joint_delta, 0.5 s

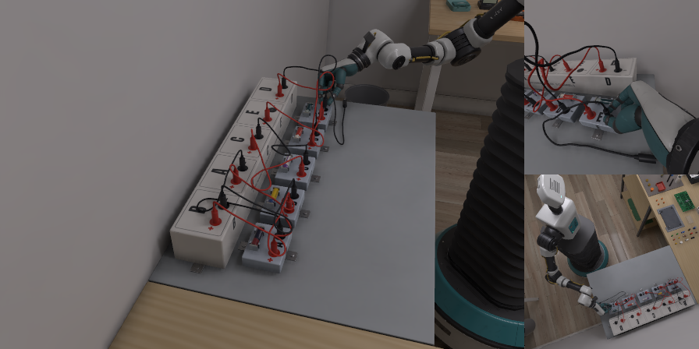R joints 4 35 105 25 -44 71, 553 -372 874, 53 51 -68, 73 -68 6, 0, tips 16 36 124, 16 57 126, 7 45 63, -10 43 56, -22 42 51. Torso joints 314. Base. Camera 1235 640 1576, -33 -70 -63, -90 44 -2

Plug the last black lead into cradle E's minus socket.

R498489502474499518500t502524490i505474488m500499500r499500500l501499501 B500500500
